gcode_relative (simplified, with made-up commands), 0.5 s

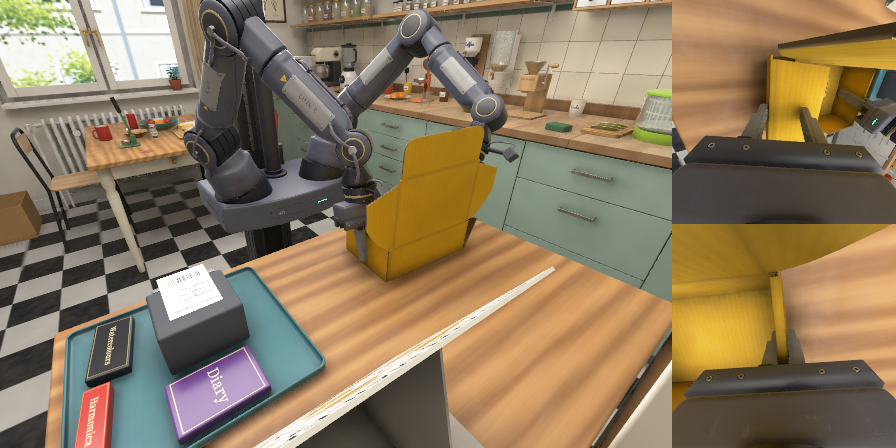R 519 -49 28, 22 -2 -97, -8 -100 0, 9. L 535 184 83, 3 -51 -86, -6 -86 51, 47. Base. Camera 947 -424 419, -72 50 -49, 58 81 -2

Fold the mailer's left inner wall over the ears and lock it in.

T1 G91 G1 X0.0 Y0.0 Z0.0 A0.0 B0.0 C0.0 S7.1
T2 G91 G1 X-0.5 Y-17.2 Z2.5 A4.0 B-0.8 C0.0 S46.3
